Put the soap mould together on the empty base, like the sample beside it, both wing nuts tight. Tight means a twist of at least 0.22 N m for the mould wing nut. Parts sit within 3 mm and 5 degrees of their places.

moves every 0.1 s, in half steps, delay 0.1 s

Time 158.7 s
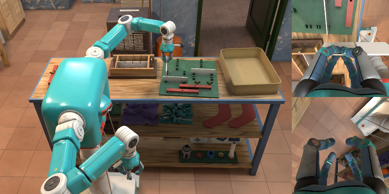C541 R466754430500600500507500600034t500476623i524500623m500524623r476500623e409715388 L517749626499600501564501423003t500507622i507500623m500491622r491500622e458708666

Lm499532473
Lm499532473
L497498505m498532473
L488502522m498532473
L481508545m498532473
L470514573m498532473
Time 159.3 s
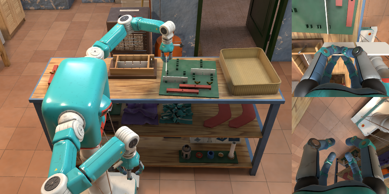C541 R466754430500600500507500600034t500476623i524500623m500524623r476500623e409716388 L516750628499600501564501423003t500507622i507500623m500491622r491500622e457708668

L461518593500498500500m498532473
L457518601m498532473
L456518603t499479485i466500467m498532473
L458520603t499479485m498532473
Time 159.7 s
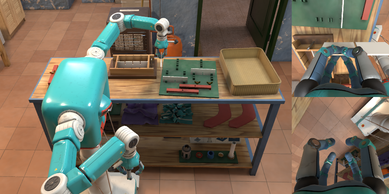C541 R466754430500600500507500600034t500476623i524500623m500524623r476500623e409716388 L509754647499600501565501424003t500507622i507500623m500491622r491500622e443707675

L458520605t499479485m498532473
L456520605500498500500t499479485m498532473
L456520603t499479485m498532473
L459520601502498499500t499479485m498532473
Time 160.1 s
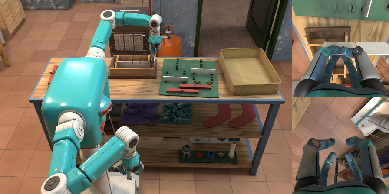C541 R466754430500600500507500600034t500476623i524500623m500524623r476500623e409716388 L500759669499600501565501424003t500507622i507500623m500491622r491500622e428704678

L463518594t499479485m498532473
L470512573t499479485m498532473
L480508547t499479485m498532473
L490502522t499479485m498532473
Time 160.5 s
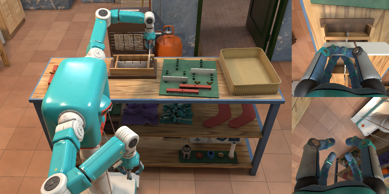C541 R466754430500600500507500600034t500476623i524500623m500524623r476500623e409716388 L492764691500600502566501425003t500507622i507500623m500491622r491500622e421701679

Lt499479485m498532473
Lt499479485m498532473
Lt499479485m498532473
Lt499479485m498532473
Lt499479485m498532473
L500498498t499479485m498532473
